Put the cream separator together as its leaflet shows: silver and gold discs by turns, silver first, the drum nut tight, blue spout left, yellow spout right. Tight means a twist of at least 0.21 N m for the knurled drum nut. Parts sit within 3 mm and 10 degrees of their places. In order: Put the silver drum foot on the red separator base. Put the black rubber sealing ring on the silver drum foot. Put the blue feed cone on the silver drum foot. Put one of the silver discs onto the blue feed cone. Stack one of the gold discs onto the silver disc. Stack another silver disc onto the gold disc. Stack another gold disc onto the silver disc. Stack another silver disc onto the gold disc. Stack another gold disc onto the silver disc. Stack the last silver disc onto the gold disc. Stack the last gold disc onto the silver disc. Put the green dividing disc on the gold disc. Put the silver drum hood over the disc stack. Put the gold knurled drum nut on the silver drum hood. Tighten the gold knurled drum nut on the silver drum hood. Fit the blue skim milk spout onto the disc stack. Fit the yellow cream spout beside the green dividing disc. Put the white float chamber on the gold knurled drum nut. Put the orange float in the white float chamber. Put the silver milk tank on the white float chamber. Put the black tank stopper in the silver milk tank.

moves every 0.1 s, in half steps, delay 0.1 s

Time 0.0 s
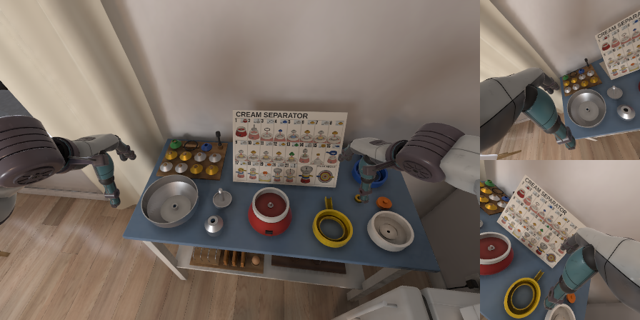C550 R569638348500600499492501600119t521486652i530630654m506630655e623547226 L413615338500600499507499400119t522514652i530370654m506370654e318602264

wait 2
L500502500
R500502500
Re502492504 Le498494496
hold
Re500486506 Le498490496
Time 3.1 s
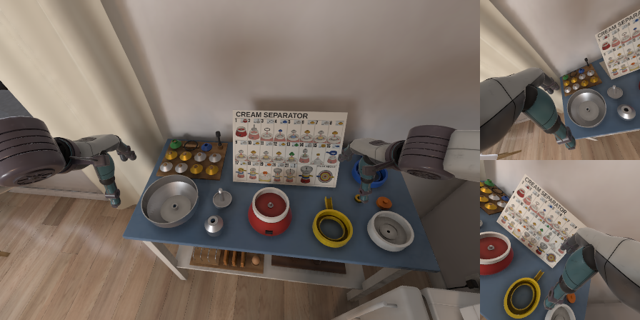C550 R569639348500600499492501600119t521486652i530630654m506630655e631526243 L413616338500600499507499400119t522514652i530370654m506370654e316573252

Re506490511 Le502470491
Re504488511 Le504470490
Re502490510 Le504472490
Re501488508 Le504472490
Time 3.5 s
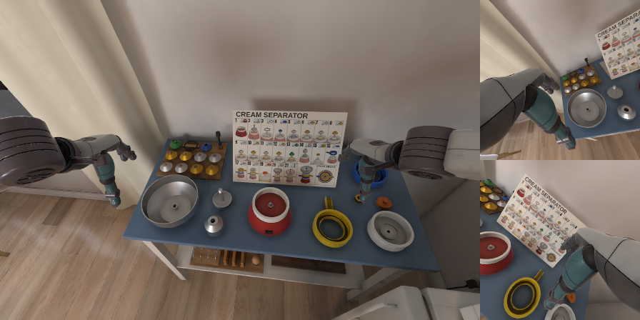C550 R569639348500600499492501600119t521486652i530630654m506630655e632522246 L413616338500600499507499400119t522514652i530370654m506370654e317565250

Re501490508 Le504476493
Re499488507 Le504476493
Re498488506 L500498500e504478493
R500496500e499488504 Le504480493
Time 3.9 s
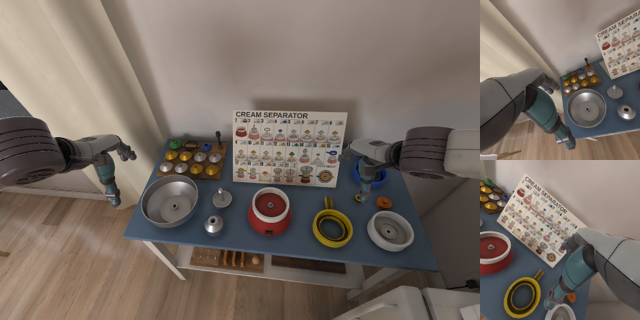C550 R569639348500600499492501600119t521486652i530630654m506630655e631519248 L413616338500600499507499400119t522514652i530370654m506370654e318560248

Re499490504 Le504482493
Re497492503 L500498500e504484493
Le504488495
R500498500 L500496500
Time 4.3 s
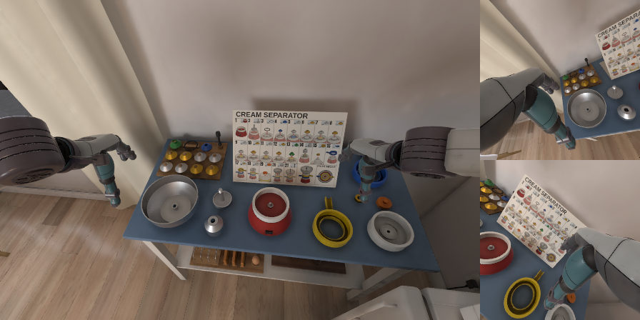C550 R569639348500600499492501600119t521486652i530630654m506630655e631517249 L413616338500600499507499400119t522514652i530370654m506370654e318557247

Re498496499 Le503492497
R500496500
hold
hold
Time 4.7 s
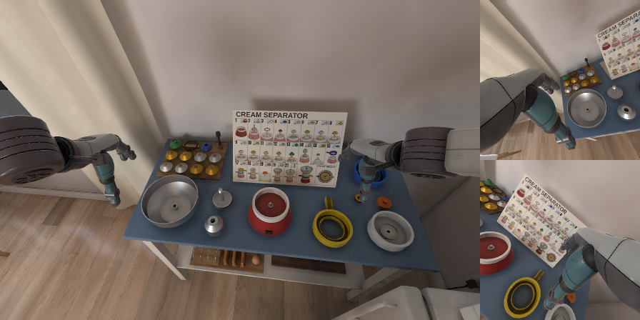C550 R569638348500600499492501600119t521486652i530630654m506630655e630517250 L413615338500600499507499400119t522514652i530370654m506370654e319556247

hold
hold
hold
hold
B503504500
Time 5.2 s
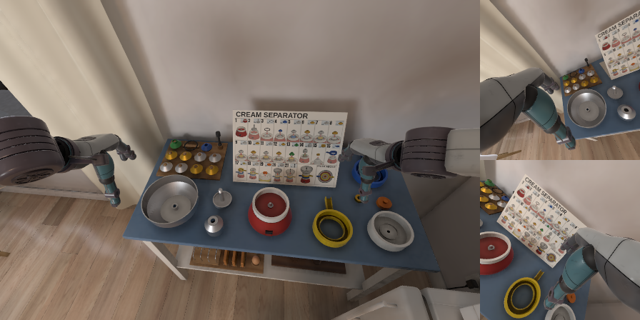C550 R569639348500600499492501600119t521486652i530630654m506630655e631517249 L413615338500600499507499400119t522514652i530370654m506370654e319556247

B508511500
B514518500
L493504505500500500500 B519524500
B523529500
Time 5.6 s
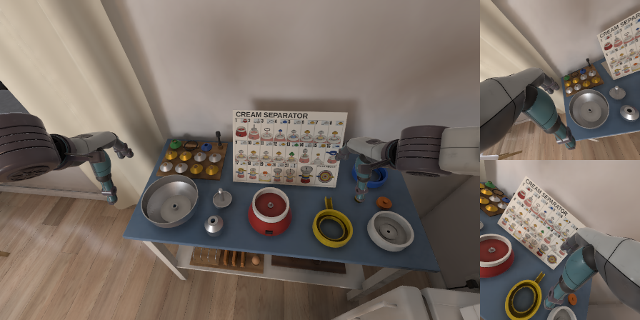C550 R564638351500600500492500600119t521486652i530630654m506630655e624517254 L408615341499600500507500400119t522514652i530370654m506370654e312556251

B526532500
B527533500
L500498500 B526533500
B525532500
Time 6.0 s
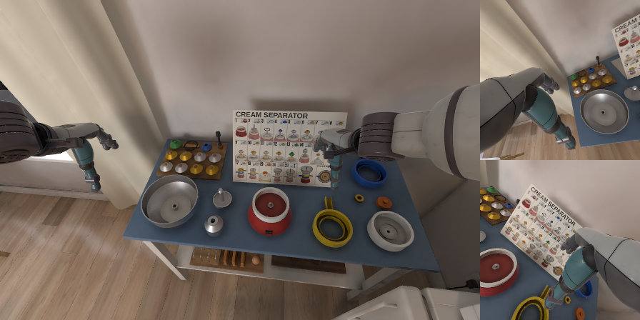C550 R548638362500600499492501600119t521486652i530630654m506630655e608517264 L393615352500600499507499400119t522514652i530370654m506370654e297556262

B523529500
B519525500
B514519500
B509512500
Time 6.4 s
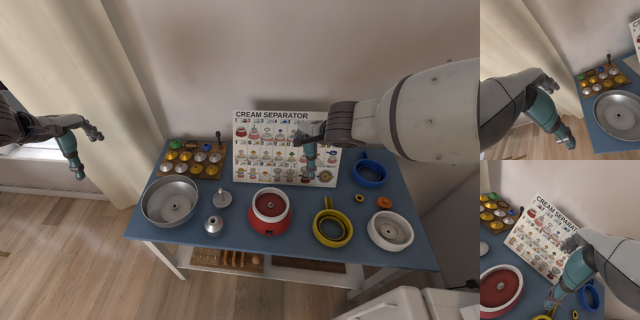C550 R536638369500600499492501600119t521486652i530630654m506630655e599517271 L381616360500600499507499400119t522514652i530370654m506370654e287556268

B504505500
hold
hold
hold
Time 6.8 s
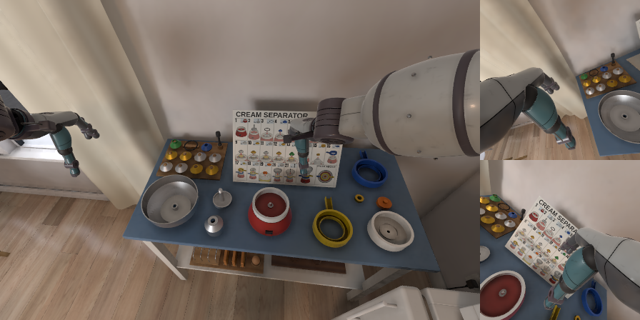C550 R533638371500600499492501600119t521486652i530630654m506630655e595517273 L378615361500600499507499400119t522514652i530370654m506370654e284556270

hold
hold
hold
R503500500
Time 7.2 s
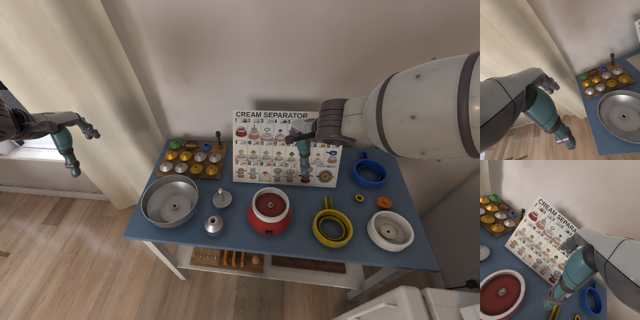C550 R533638371500600499492501600119t521486652i530630654m506630655e595517273 L378615361500600499507499400119t522514652i530370654m506370654e284556270

R507498498
R510498498500502500500
R510496498
R513496498501502498500
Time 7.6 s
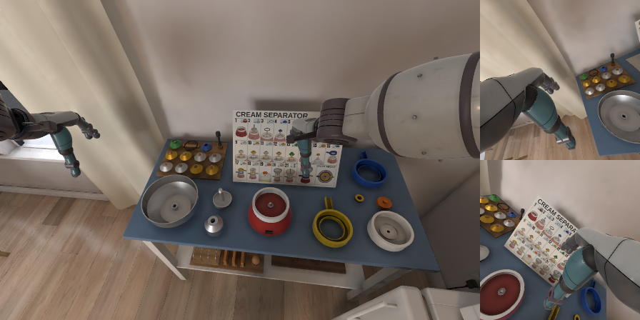C550 R535638371500600499493501600119t521486652i530630654m506630655e596517272 L378615361500600500507500400119t522514652i530370654m506370654e284556270

R515494498501504498500
R522494496501504498500
R525494495501504498500
R527496494501506498500
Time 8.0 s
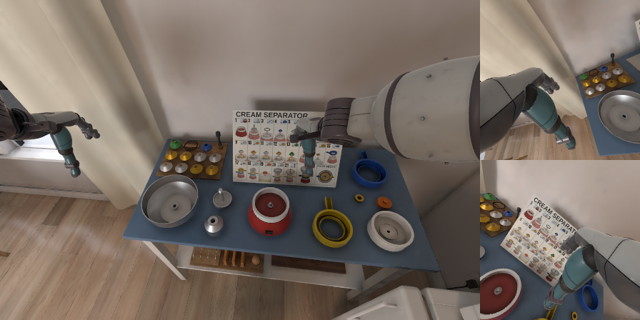C550 R539637370501600500495500600119t521486652i530630654m506630655e598518268 L378615361500600499507500400119t522514652i530370654m506370654e283556270

R527494494500506500500e510498477
R528494492500506500500e510500477
R531492492501506498500e511506475
R532490491503508500500e512506471
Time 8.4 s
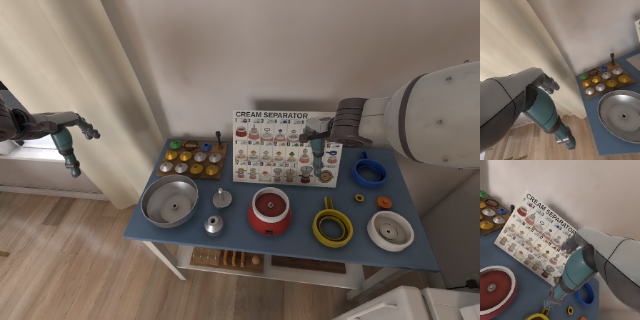C550 R545636369501600501500499600119t521486652i530630654m506630655e601519262 L378615361500600500507500400119t522514652i530370654m506370654e284555270

R533500486500508500500
R532500488500508500500
R530494489503508500500
R530498487502508501500
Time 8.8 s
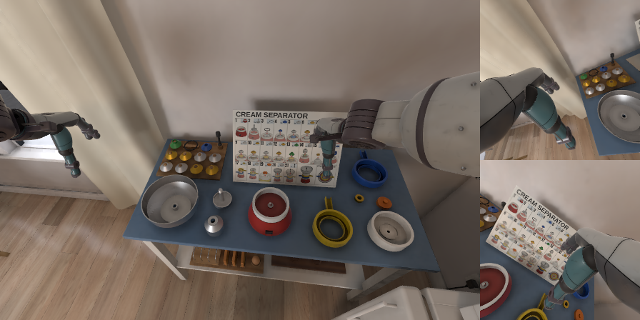C550 R552635367501600502505498600119t521486652i530630654m506630655e604521256 L378615361500600500507500400119t522514652i530370654m506370654e283556270

R529500485502508501500e513522469
R526502485500508500500e516524466
R523506486499506502500e516526466
R520506486500506503500e513528469
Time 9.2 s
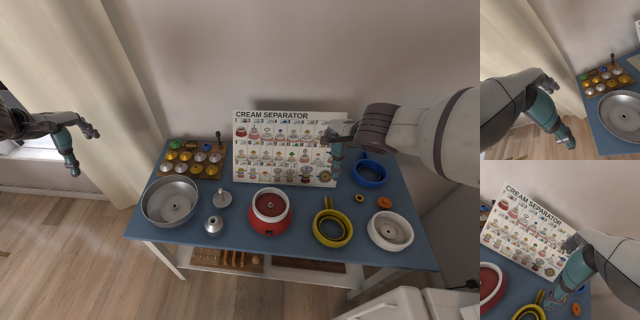C550 R557635364500600503511497599119t521486652i530630654m506630655e607525250 L378615361500600499507500400119t522514652i530370654m506370654e283556270

R517508486500508503500e513530469
R515510486500508503500e513532469
R509514487499506504500e512538474
R503512487499504504500e511540475
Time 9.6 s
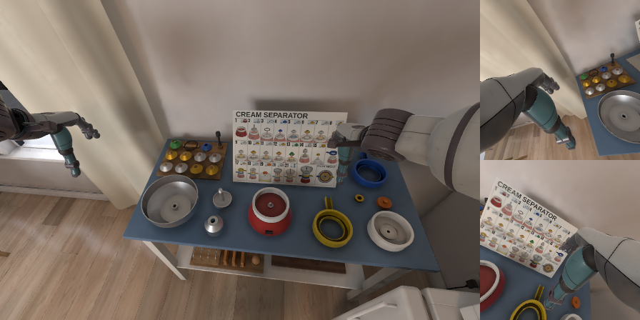C550 R561637361497600503516498599119t521486652i530630654m506630655e610534242 L378615361500600499507499400119t522514652i530370654m506370654e283556270

R499514489499504504500e511544475
R492518491500504506500e509548481
R487520494499504507500e507544485
R481516497499502507500e504548490
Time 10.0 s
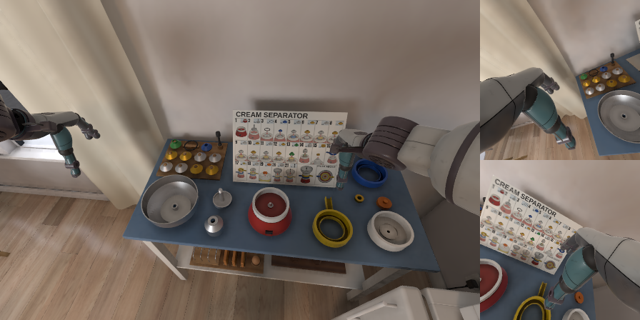C550 R560640359493600503519499598119t521486652i530630654m506630655e612543238 L378615361500600499507499400119t522514652i530370654m506370654e283556270

R476520497498500506500e507552495
R472518499498498506500e504550498
R467518501499498507500
R461516506500498506500
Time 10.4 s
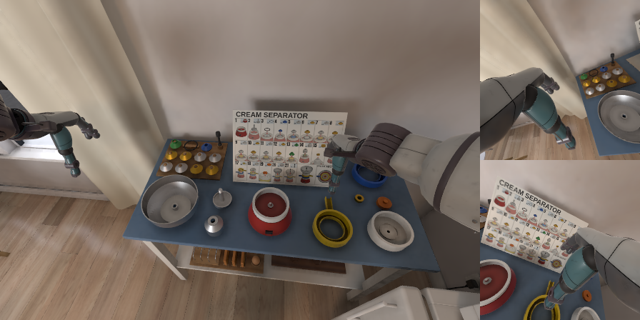C550 R554644358488599501519501598119t521486652i530630654m506630655e613554238 L378615361500600499507499400119t522514652i530370654m506370654e284555270

R455516506499496504500e496556510
R450514509499494507500e494546519
R445512511499494507500e494540522
R437506514500492506500e492546525
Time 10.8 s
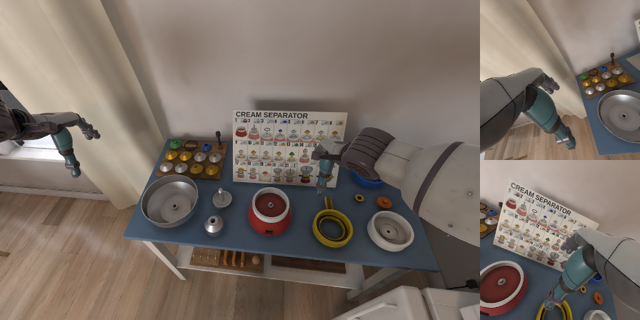C550 R546647359484599500517503599119t521486652i530630654m506630655e612562240 L378616361499600499507499400119t522514652i530370654m506370654e283556270

R434512512499492504500e491548529
R437508511499492504500e488538535
R436502516499490504500e488532538
R433500516499488504500e487532539
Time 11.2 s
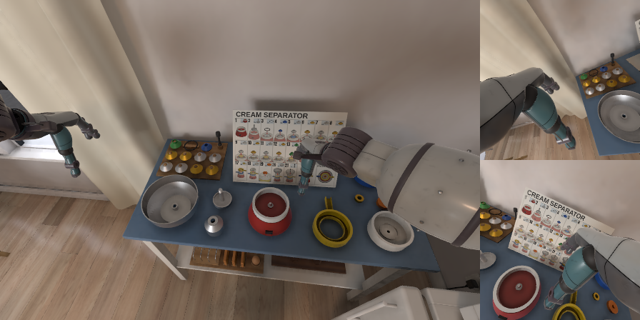C550 R531648362480598498510503599119t521486652i530630654m506630655e609573248 L378615361499600499507499400119t522514652i530370654m506370654e284556270

R432496515500488503500e486532538
R433492513502488501500e483528541
R431492512502488501500e482520545
R431492512500488500500e482516548
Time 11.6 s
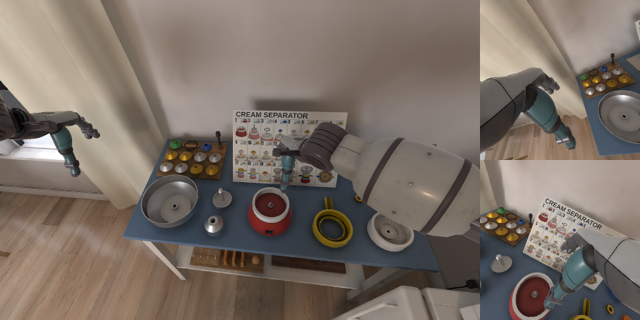C550 R516647365479598497501503600119t521486652i530630654m506630655e606579257 L378615361499600500507500400119t522514652i530370654m506370654e284556270

R433486513501488498500e481512550
R434486512501486498500e481510547
R435486510501486498500e481506547
R438482510501486498500e481502547
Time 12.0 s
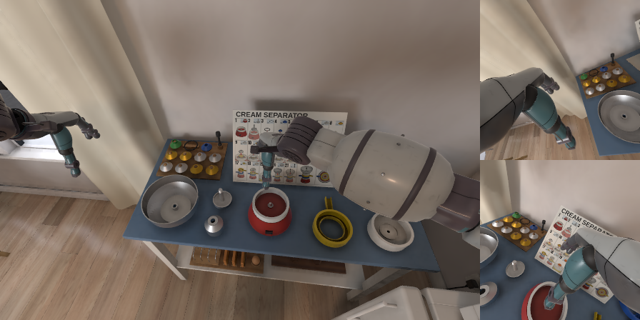C550 R501645367481598495491503600119t521486652i530630654m506630655e601581268 L378615361499600499507499400119t522514652i530370654m506370654e284555270

R442484508503486497500e479502545
R445482508501488496500e479496545
R448482505501488496500e479490545
R451482505502488494500e480490544
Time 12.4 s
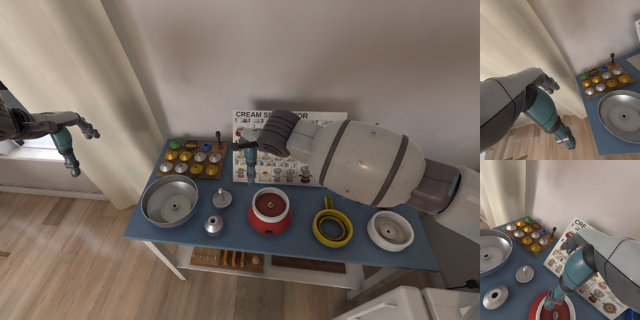C550 R489641368484599495481502598119t521486652i530630654m506630655e596580278 L378615361499600500507500400119t522514652i530370654m506370654e284555270

R454484505502488494500e480490541
R456480504504488495500e480488538
R459480504504490495500e483486535
R465486501502490494500e481486534
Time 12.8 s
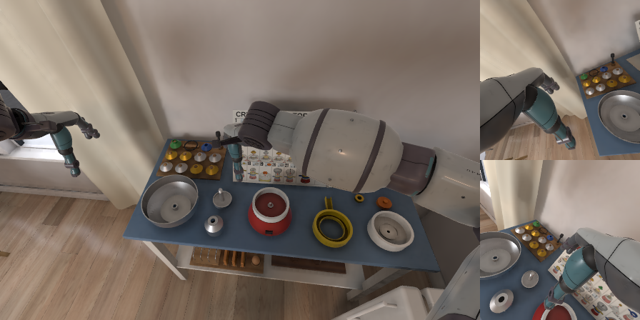C550 R479637369488599496473501596119t521486652i530630654m506630655e592578286 L378615361500600500507500400119t522514652i530370654m506370654e283556270

R466484502502490494500e482482532
R469484502502492494500e482482530
R473488500502492494500e484486528
R476486500502492494500e485484524
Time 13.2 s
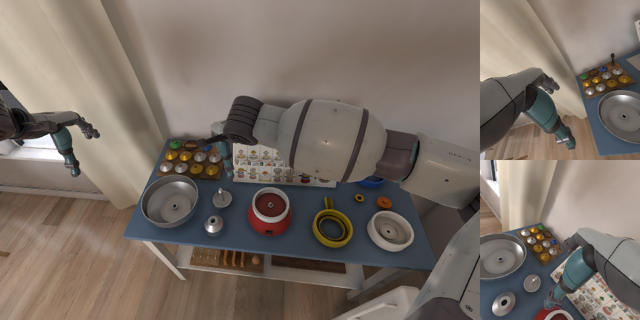C550 R473634369493600497466500594119t521486652i530630654m506630655e588574292 L378615361500600499507499400119t522514652i530370654m506370654e284556270

R479490500501494496500e486486522
R480486501501494496500e487484521
R483492498501494496500e486488519
R486490501503496497500e491488513
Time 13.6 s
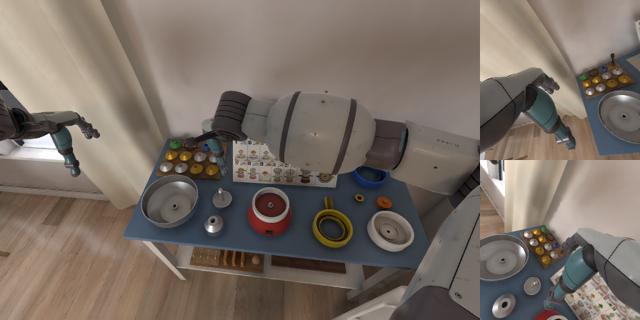C550 R469632369496600498462500593119t521486652i530630654m506630655e586572296 L378615361500600499507499400119t522514652i530370654m506370654e284556270

R489492501501496496500e492490512
R492496501e494492510
R492494501501498498500e496492507
R496496499501498498500
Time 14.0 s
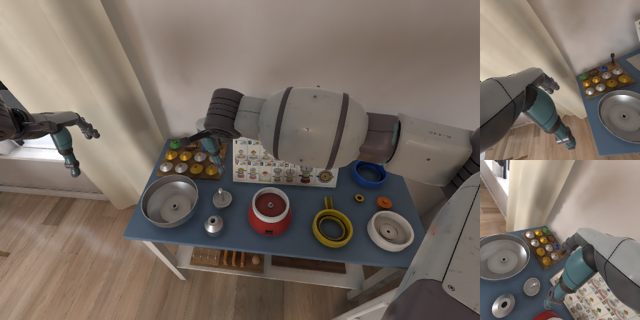C550 R466630369499600500459500591119t521486652i530630654m506630655e584569299 L378615361500600499507500400119t522514652i530370654m506370654e284556270

R498498499
hold
hold
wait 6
Re500526494
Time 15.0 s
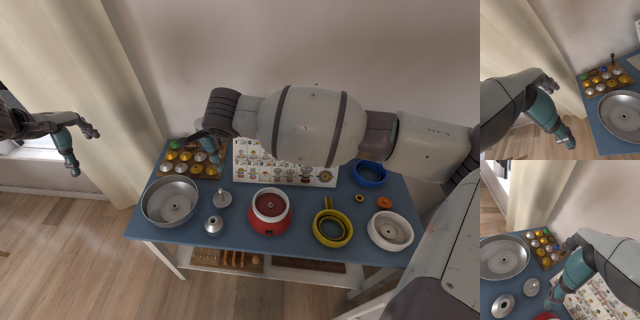C550 R466630369500600500459500591119t521486652i530630654m506630655e584569299 L378615361500600499507500400119t522514652i530370654m506370654e284556270

Re497550492
Re495556490
Re495554490
R500500500e492554491
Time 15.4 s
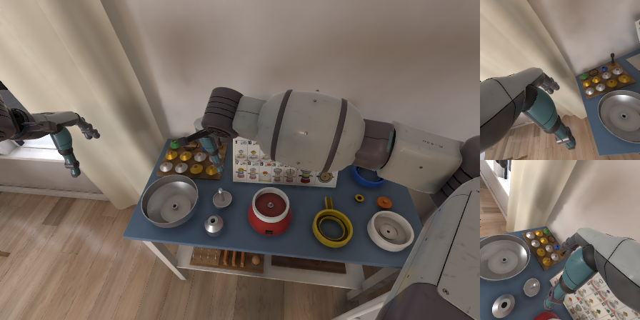C550 R466630369500600500459500591119t521486652i530630654m506630655e583580297 L378615361500600499507500400119t522514652i530370654m506370654e284556270

Re489556491
R500502500e488556489
Re485556490
Re484558491
